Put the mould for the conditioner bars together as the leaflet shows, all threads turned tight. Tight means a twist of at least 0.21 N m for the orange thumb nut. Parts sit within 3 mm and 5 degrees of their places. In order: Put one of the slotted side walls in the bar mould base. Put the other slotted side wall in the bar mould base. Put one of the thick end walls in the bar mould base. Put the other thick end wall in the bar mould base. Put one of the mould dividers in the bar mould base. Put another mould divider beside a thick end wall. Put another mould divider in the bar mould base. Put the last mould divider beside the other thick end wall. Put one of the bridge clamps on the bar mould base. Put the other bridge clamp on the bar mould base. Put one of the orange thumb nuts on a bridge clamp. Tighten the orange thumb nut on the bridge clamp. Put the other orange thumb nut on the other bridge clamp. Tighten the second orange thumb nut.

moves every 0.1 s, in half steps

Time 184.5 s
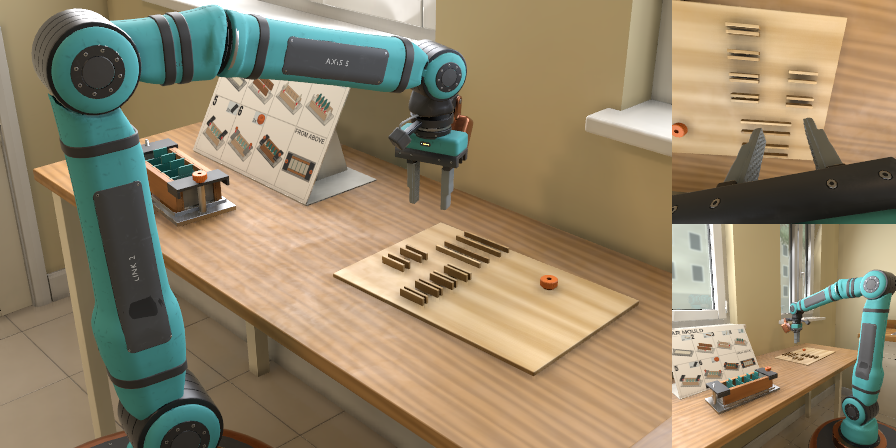C526 R538670604499600501411499546046

R621504434499448498500
R621504432499450498500
R620504434499450498500
R620510434499450498500
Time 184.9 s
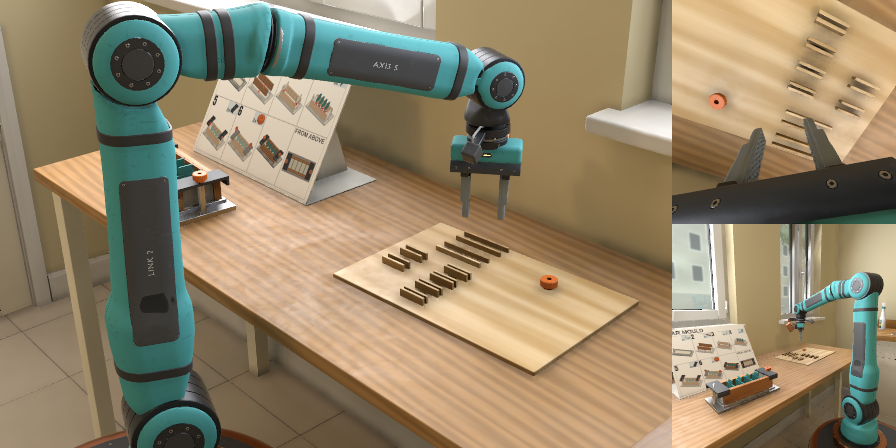C526 R559671593499600501401499517046

R619518436500450498500
R611534439498452498500
R599552446498458498500
R575564457498468498500
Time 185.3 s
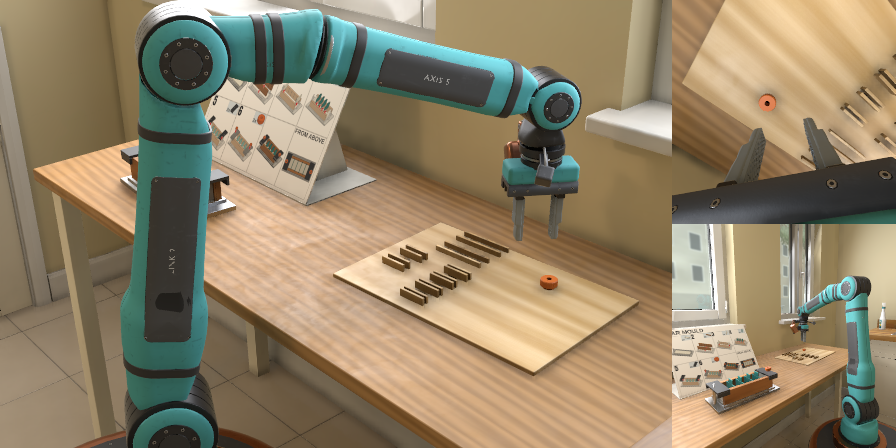C526 R578677583499600500401499489046

R544564474500480498500
R520546488
R505524497
hold
